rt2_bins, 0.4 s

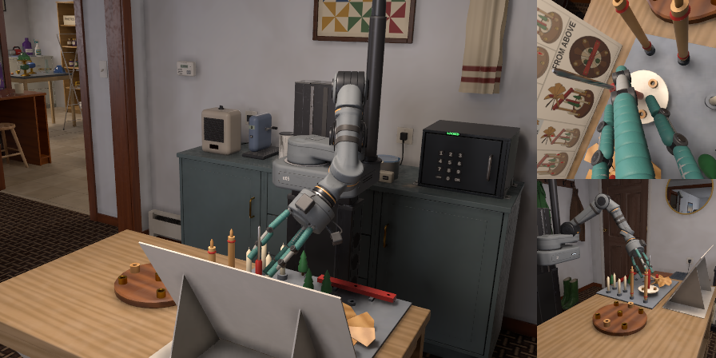R 636 182 131, 65 -37 -67, -49 -87 1, 58. Base. Camera 1651 779 675, -83 -48 -27, -51 86 2

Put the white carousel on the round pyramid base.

0 147 117 109 128 128 128 139 128 128 128
